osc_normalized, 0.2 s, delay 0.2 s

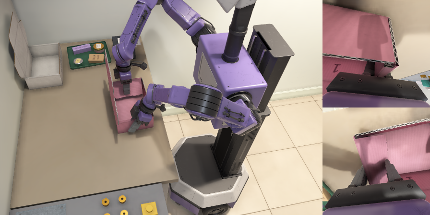R 459 -146 47, 0 0 -100, -5 100 0, 50. L 462 72 24, 50 5 -87, -5 100 3, 14. Base. Camera 526 818 1047, -16 -62 -77, -98 20 4

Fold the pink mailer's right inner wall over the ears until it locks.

[0.005, -0.029, -0.020, 0.000, -0.005, 0.000, 0.11, 0.000, 0.000, 0.000, 0.000, 0.000, 0.000, 0.88, 0.000, 0.000, 0.000]
